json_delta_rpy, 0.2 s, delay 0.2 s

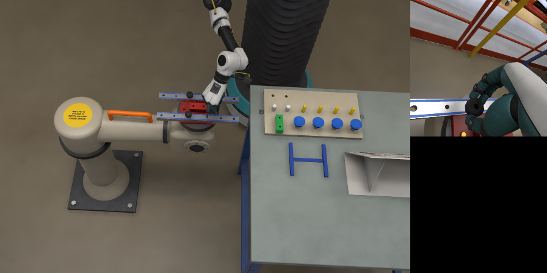R 404 -653 951, 0 1 -100, 49 -87 -1, 22, tips 15 26 124, 24 62 126, 6 63 125, -10 43 56, -22 42 51. Base. Camera 1230 -1180 2524, -41 24 -88, 47 88 2

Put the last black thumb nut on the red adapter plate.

{"arm": {"position": {"x": -0.4, "y": -1.0, "z": -5.9}, "rotation": {"roll": -0.1, "pitch": 0.5, "yaw": -0.5}, "grip": 0.07}}
